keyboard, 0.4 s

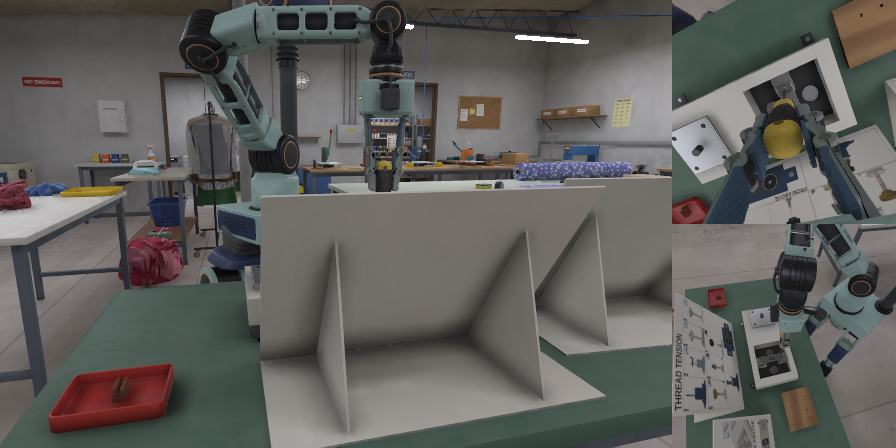R 92 72 796, 0 100 0, 100 0 8, 30. Base. Camera 318, 0 20 98, 100 0 0

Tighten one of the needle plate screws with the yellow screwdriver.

> d1 f7 e25 x29
